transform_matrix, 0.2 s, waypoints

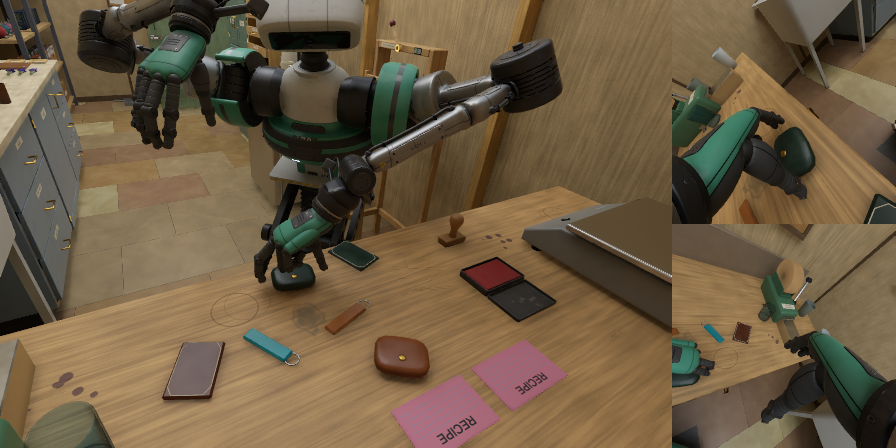R 489 -64 285, 0 0 -100, 100 0 0, 96, tips 15 -12 123, 21 106 124, 4 106 125, -13 107 122, -28 104 102. L 461 96 30, 0 0 -100, -54 84 0, 96, tips 15 12 123, 23 -106 124, 6 -106 125, -10 -40 66, -21 -39 60. Camera 957 305 462, -82 -22 -52, -28 96 5
right matrix: 0.001 1.000 -0.001 0.489 1.000 -0.001 0.000 -0.064 0.000 -0.001 -1.000 0.285; gripper: 0.096; thumb: 0.015 -0.012 0.123; index: 0.021 0.106 0.124; middle: 0.004 0.106 0.125; ring: -0.013 0.107 0.122; little: -0.028 0.104 0.102
left matrix: -0.845 -0.536 0.002 0.461 -0.536 0.845 -0.004 0.096 0.001 -0.004 -1.000 0.030; gripper: 0.096; thumb: 0.015 0.012 0.123; index: 0.023 -0.106 0.124; middle: 0.006 -0.106 0.125; ring: -0.010 -0.040 0.066; little: -0.021 -0.039 0.060

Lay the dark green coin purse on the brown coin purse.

right matrix: 0.000 1.000 -0.001 0.489 1.000 0.000 0.000 -0.064 0.000 -0.001 -1.000 0.285
left matrix: -0.845 -0.535 0.004 0.461 -0.535 0.845 -0.005 0.095 -0.001 -0.006 -1.000 0.017; middle: 0.005 -0.106 0.125
